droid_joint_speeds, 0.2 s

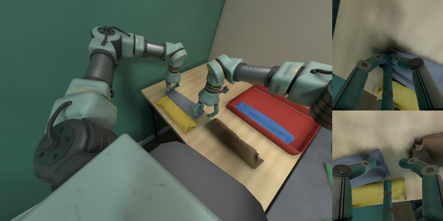R joints 103 -10 -110 72 -96 87 19, 478 134 37, 0 0 -100, -84 -54 0, 51, tips 0 -34 146, 29 17 147, -29 17 147. L joints 105 52 -117 93 -119 94 -31, 527 387 21, 4 17 -98, 73 -68 -9, 2, tips 0 10 147, 5 -4 148, -8 -5 147. Torso joints 250. Base. Camera 85 52 481, 49 41 -77, 64 -77 0

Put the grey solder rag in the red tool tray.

[-0.04, 0.00, -0.02, -0.01, -0.02, -0.04, 0.01, 0.64, 0.000, 0.000, 0.000, 0.000, 0.000, 0.000, 0.000, 0.000, 0.000, 0.00, 0.00, 0.00, 0.00, 0.00, 0.00, 0.00, 0.96, 0.000, 0.000, 0.000, 0.000, 0.000, 0.000, 0.000, 0.000, 0.000, 0.000, 0.000, 0.000, 0.00]
